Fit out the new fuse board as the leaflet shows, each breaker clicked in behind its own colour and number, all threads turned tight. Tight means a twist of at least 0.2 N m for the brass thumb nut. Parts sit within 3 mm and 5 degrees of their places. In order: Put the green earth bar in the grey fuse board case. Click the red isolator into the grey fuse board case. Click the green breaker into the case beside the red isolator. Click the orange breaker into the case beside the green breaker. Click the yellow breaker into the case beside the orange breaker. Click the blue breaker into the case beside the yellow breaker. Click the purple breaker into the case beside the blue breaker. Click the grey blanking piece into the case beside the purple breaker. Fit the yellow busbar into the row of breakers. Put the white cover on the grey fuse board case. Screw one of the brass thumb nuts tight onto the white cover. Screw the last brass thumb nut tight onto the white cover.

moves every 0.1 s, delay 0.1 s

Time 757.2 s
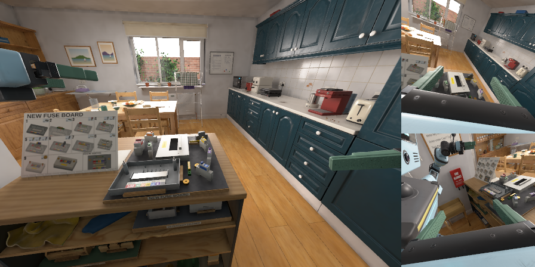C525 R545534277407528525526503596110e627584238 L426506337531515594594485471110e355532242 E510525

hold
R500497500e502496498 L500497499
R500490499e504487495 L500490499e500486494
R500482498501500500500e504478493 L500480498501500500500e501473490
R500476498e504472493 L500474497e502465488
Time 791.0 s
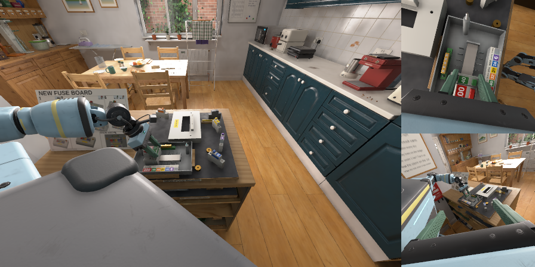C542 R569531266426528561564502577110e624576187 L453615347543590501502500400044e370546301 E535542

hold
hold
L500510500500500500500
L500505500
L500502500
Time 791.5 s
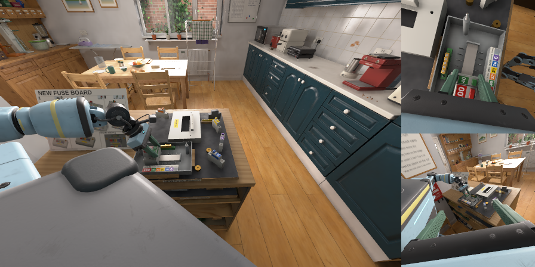C542 R569531265426528561564503577110e624576186 L453615346543590501502500400044e370546300 E535542

L500499500
hold
hold
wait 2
L500499500500500500518
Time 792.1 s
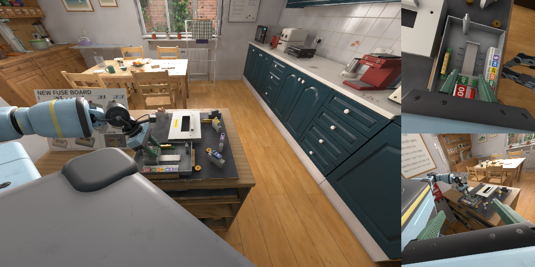C542 R569531265426528561564502577110e624576186 L453615346543590501502500400044e370546299 E535542

hold
hold
hold
L500493500
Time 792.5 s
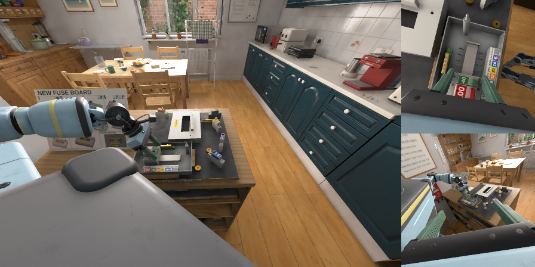C542 R569531265426528561564502577110e624576186 L453614346543590501502500400062e370546300 E535542

L500479500
L499471507500497500500
L497471520500492501500
L494479539501484502500
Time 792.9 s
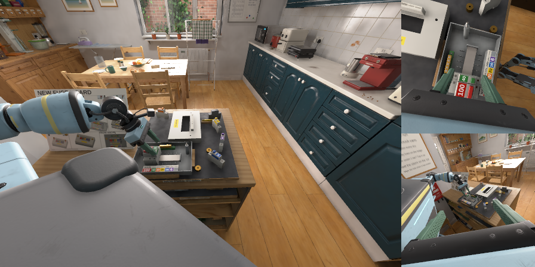C542 R569531265426528561564502577110e624576186 L453607347543590502504501400062e369545299 E535542

L491491558501476503500
L489499568501471503500
L488501571502469502500
L488501572504469500500
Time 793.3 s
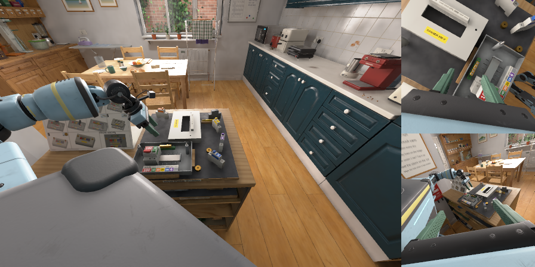C542 R569531265426528561564503577110e624576186 L449601370536592516536502407062e374547307 E535542

L488501572505470499500
L488501572506470497500e526504528
L488501572506470495500
L488499571507471494500
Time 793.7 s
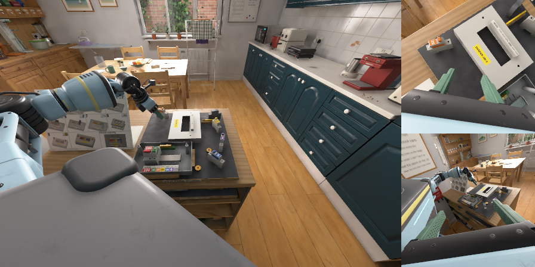C542 R569531265426528561564502577110e624576186 L445602401526590536574505433062e385550319 E535542

L488501566507473494500
L491502553507478495500
L494506534505486497500
L496507518503493498500
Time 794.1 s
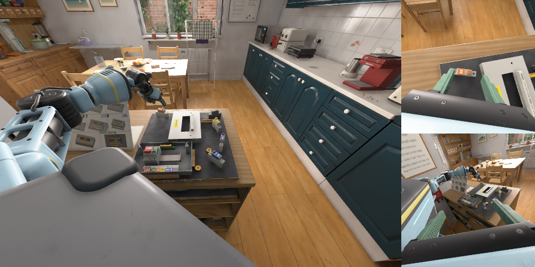C542 R569531265426528561564503577110e624576186 L440602429517584552594501467062e400552330 E535542

L498504508502497499500
hold
hold
hold
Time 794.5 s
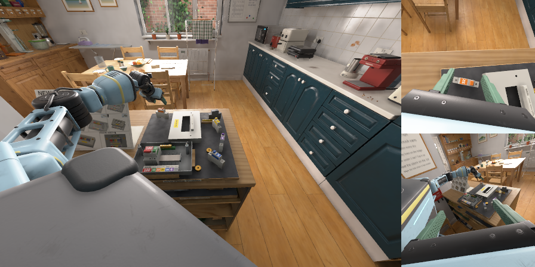C542 R569531265426528561564502577110e624576186 L439603434515582555596500474062e403554332 E535542

hold
L501511499
L503520497
L503522498500501500500
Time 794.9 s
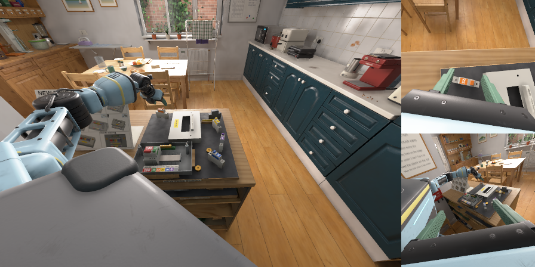C542 R569531265426528561564502577110e624576186 L440607434515582555596500474062e403554332 E535542

L501519499
L500516500
L500512500
L500507500
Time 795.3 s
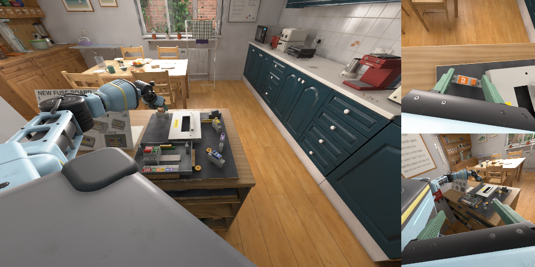C542 R569531265426528561564503577110e624576186 L440614433516582555596500473062e404557332 E535542

hold
hold
hold
L500499500500500500460
L500499500500500500460
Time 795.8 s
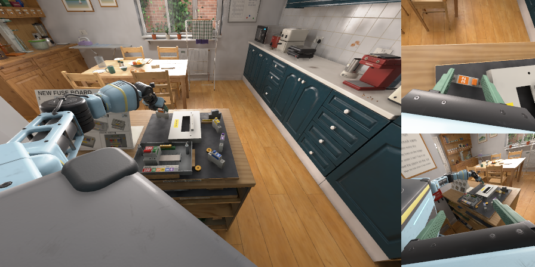C542 R569531265426528561564502577110e624576186 L440616433516582555596500473062e404558332 E535542

L500500500500500500460
L500500500500500500460
L500500500500500500490
L500500500500500500490
L500493500500500500490
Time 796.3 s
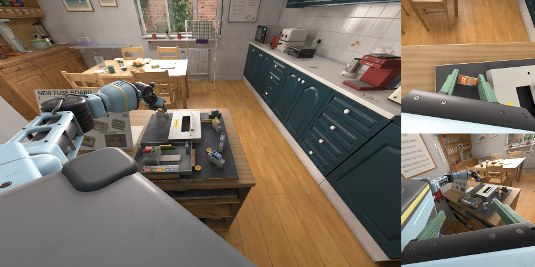C542 R569531265426528561564503577110e624576186 L440616433516582555596500473044e404558332 E535542

L500481500
L500467500
L500455500
L506453495500501500500
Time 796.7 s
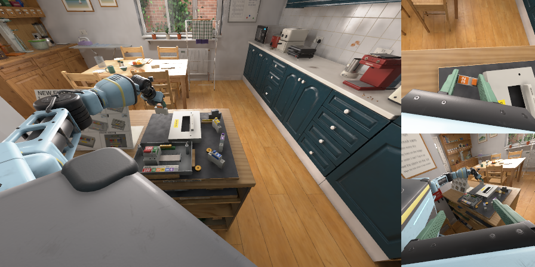C542 R569531265426528561564503577110e624576186 L440608433516582555596500473044e403555332 E535542

L516459488500504500500
L529473478500511500500
L542488468500519500500
L550498461500524500500e491497495
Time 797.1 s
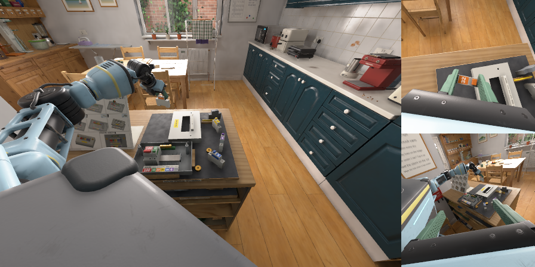C542 R569531265426528561564503577110e624576186 L449590426522582553592500462044e400550330 E535542

L553500458500524500500
L554500457499524499500
L554501457499524499500
L554501457500523500500
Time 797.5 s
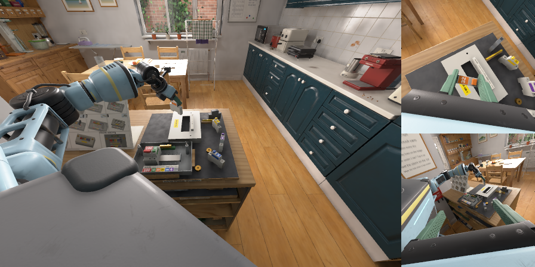C542 R569531265426528561564503577110e624576186 L472590407539582542572500431044e397550329 E535542

L554500456500523500500
L554500456499524500500e515499509
L553500456499524500500
L552500456500523500500
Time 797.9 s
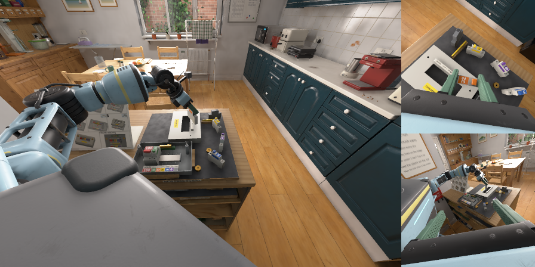C542 R569531265426528561564503577110e624576186 L496590388551582525544500410044e402550331 E535542

L552500456500523499500
L552500456500523499500
L551500456500523500500e534501512
L550500456500523500500e538500512
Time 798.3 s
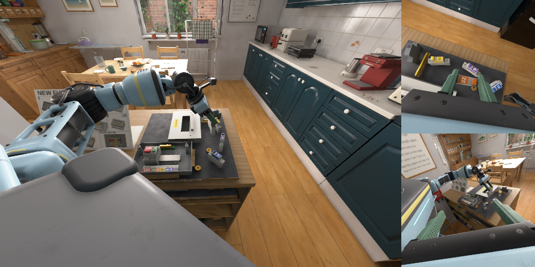C542 R569531265426528561564502577110e624576186 L516590370557582509514501401044e413552336 E535542

L550499456499523500500e543502511
L550501456499523500500e546504509
L551498456500523499500
L549500456500523500500
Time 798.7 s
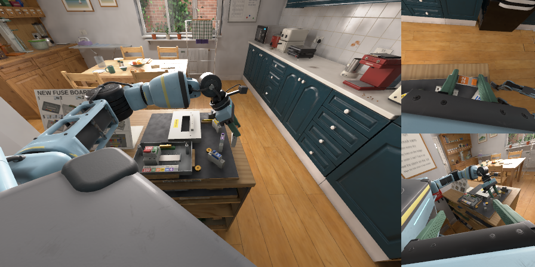C542 R569531265426528561564502577110e624576186 L541590348555582485474500403044e432553341 E535542

L549499456500523500500
L549499456500522500500
L548500456500522499500
L546500459500522499500
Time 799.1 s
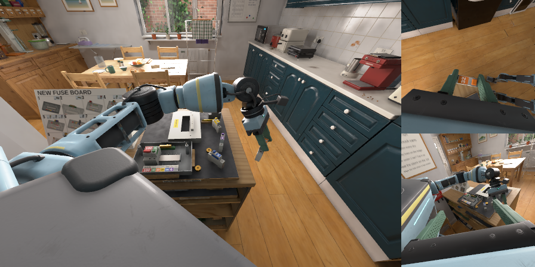C542 R569531265426528561564503577110e624576186 L562590328547582467442500418044e457554340 E535542

L541500463500520500500
L533500470500516500500
L524500478500511500500
L514499488500506499500
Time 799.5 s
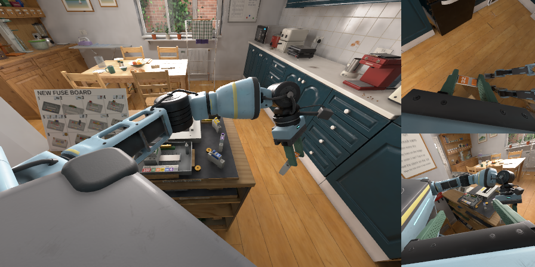C542 R569531265426528561564503577110e624576186 L578590313536582455422500438044e481555332 E535542

L505499496
L500500500500500500500
L499500500
hold
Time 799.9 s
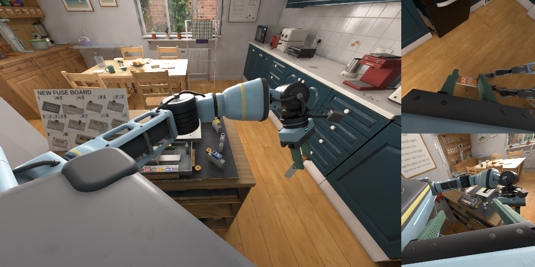C542 R569531265426528561564503577110e624576186 L581590311534582454420500440044e486555329 E535542

B500500502
B500500509
B500500519
B500500529
B500500538
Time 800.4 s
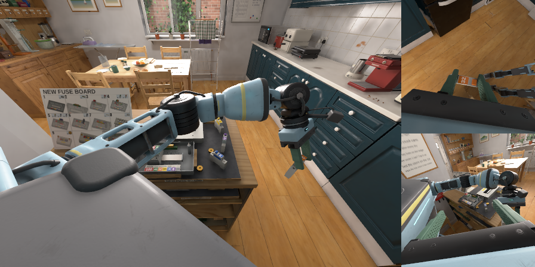C542 R569531265426528561564502577110e624576186 L581590311534582454420500440044e485554330 E535542

B500500547
B500500554
B500500561
B500500567
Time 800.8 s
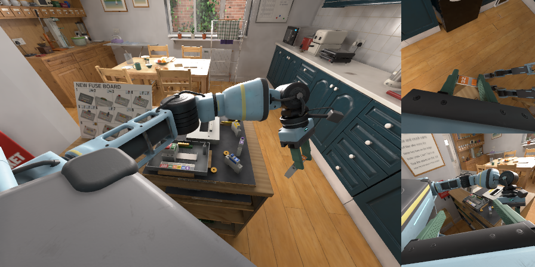C542 R569531265426528561564503577110e624576186 L581590311535582454420500440044e485554330 E535542

B500500572
B500500575
B500500578
B500500579
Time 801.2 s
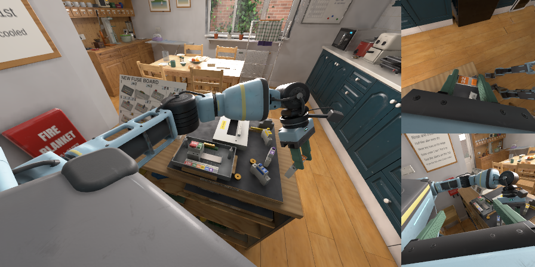C542 R569531265426528561564503577110e624576186 L581590311535582454420500440044e485554330 E535542

B500500579
B500500577
B500500574
B500500570
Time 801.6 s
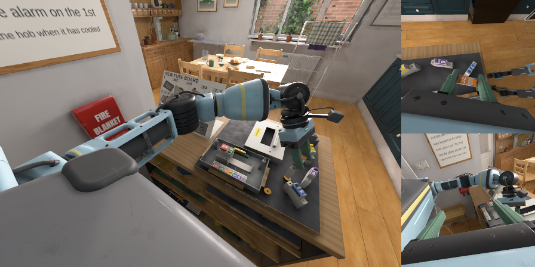C542 R569531265426528561564503577110e624576186 L581590311535582454420500440044e485554330 E535542

B500500565
B500500559
B500500552
B500500544
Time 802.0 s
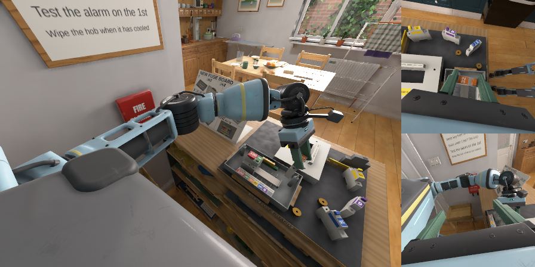C542 R569531265426528561564503577110e624576186 L581590311535582454420500440044e485554330 E535542

B500500535
B500500525
B500500515
B500500506
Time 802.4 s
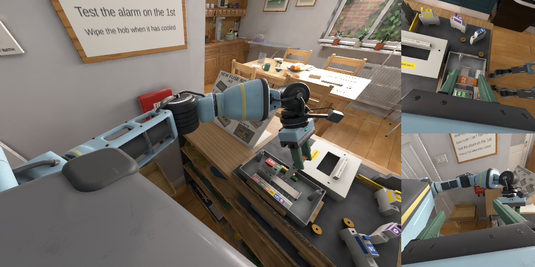C542 R569531265426528561564503577110e624576186 L581590311535582454420500440044e486554330 E535542

hold
hold
E492500
E470499
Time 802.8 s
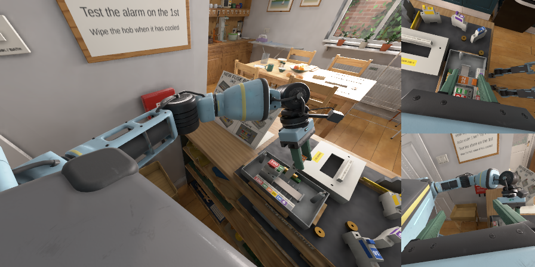C542 R569531265426528561564503577110e624576186 L581590311534582454420500440044e486554330 E535542

E438498
E404497
E379496
E367495
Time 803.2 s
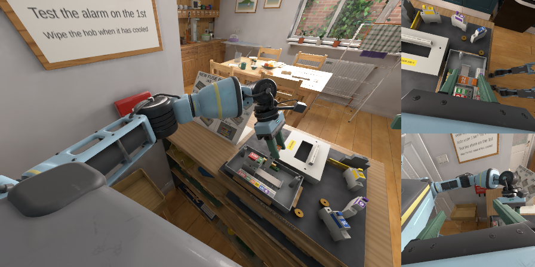C542 R562531276417528548551503586110e630576206 L567590323541582460430500428044e470555326 E526542

E369495
E387495
E416496
hold
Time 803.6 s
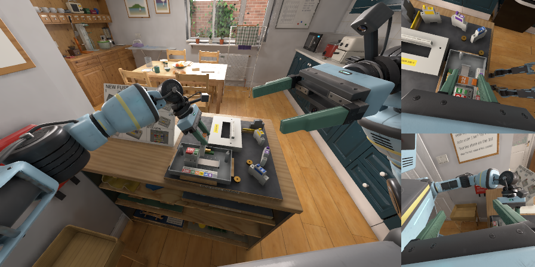C541 R527532302404528497497503600110e621576279 L506590344556582488479500402044e422555295 E493541

hold
hold
hold
hold
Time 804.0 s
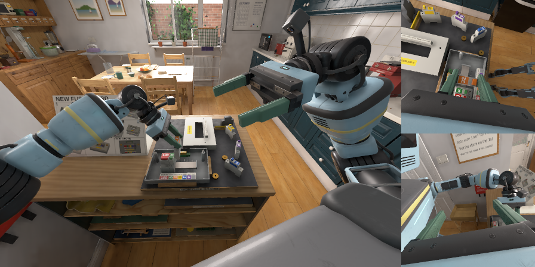C540 R510532307407528476475503597110e607576305 L480590343558582501502500400044e409555277 E481540

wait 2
L499509500
L498519500
L498526500
L499527500
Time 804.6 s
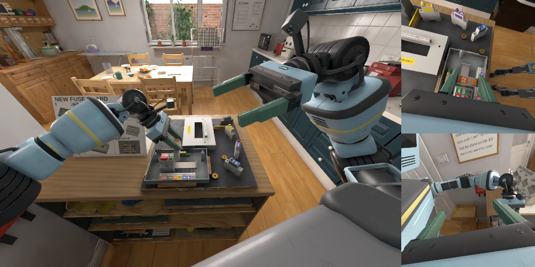C540 R510532307407528475475502597110e607576306 L480593343557582501502500400044e409558276 E480540

L500522500
L500514500
L500508500
hold
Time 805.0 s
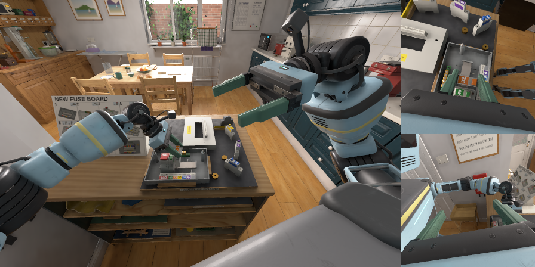C540 R510532307407528475475503597110e607576305 L480604343558582501502500400044e409562276 E480540

L500500500
hold
hold
L495508500
L490516500
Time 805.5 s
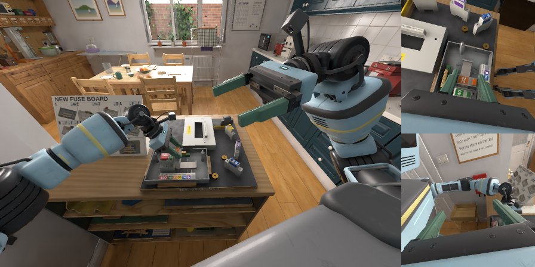C540 R510532307407528475475503597110e607576305 L480605343558582501502500400044e409563276 E480540

L492519500
L496517501
L499515500
L500514499
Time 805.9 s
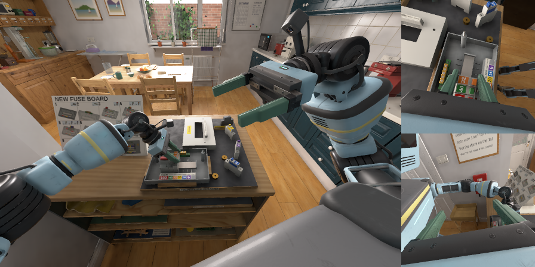C540 R510532307407528475475503597110e607576305 L477613343558582501502500400044e409567274 E480540

L500513500
L500516500499500501500
L500517500
hold
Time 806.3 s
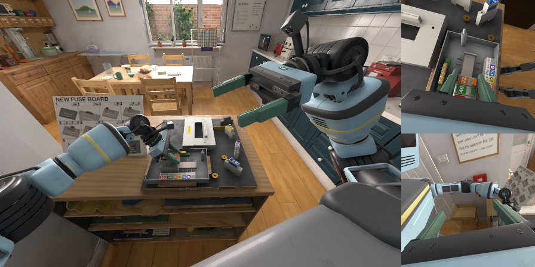C540 R510532307407528475475502597110e607577306 L476615344558581501502501400044e409568275 E480540

hold
hold
L500511500
L500505500500500500500
L500502500
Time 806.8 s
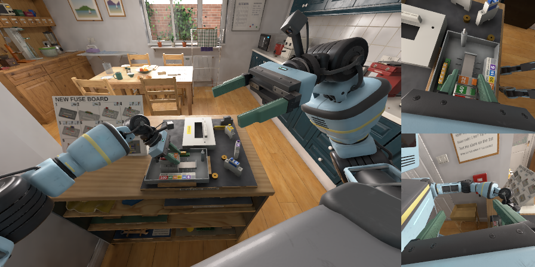C540 R510532307407528475475503597110e607577306 L476615344558581501502500400044e409568275 E480540

L500500500
L500499500
hold
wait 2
R500501500500500500460 L500499500500500500518
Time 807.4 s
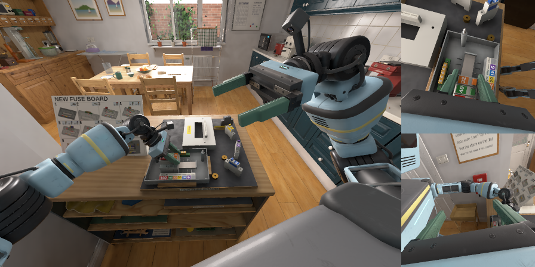C540 R510532307407528475475502597110e607576305 L477615343558582501502500400044e409568274 E480540

R500501500500500500460
R500500500500500500460 L500500500
R500500500500500500472
hold
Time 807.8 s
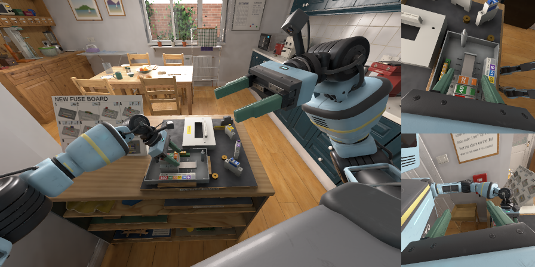C540 R510532307407528475475502597083e607576305 L477614344558581501502501400062e409568274 E480540

hold
L500499500
L500488500
L499475499
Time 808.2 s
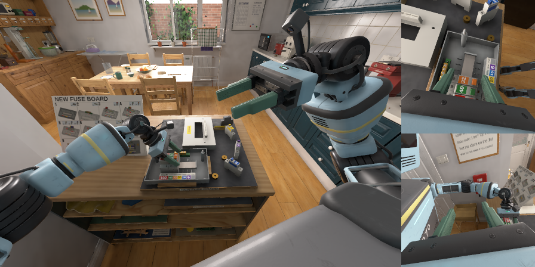C540 R510532307407528475475502597062e607576305 L477614343558582501502500400062e409568274 E480540

L492466494
L483464488499497501500
L472469483499487504500
R500501502500502499500 L463476478498477507500
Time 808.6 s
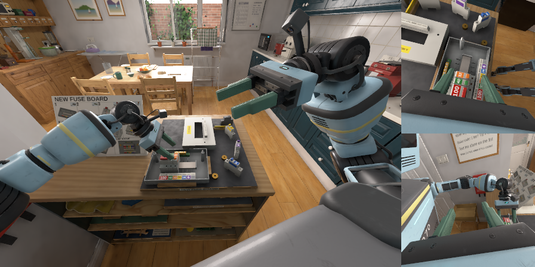C540 R510532307407528475475502597062e607576305 L471599340556582504507500400062e403561273 E480540

R501508513500511498500 L456479473498473507500
R504516527501521496500 L452478470499473505500
R508525542500533493500 L451477469500473503500e457479456
R511531553499542491500e538473473 L452476470501474502500e462479454
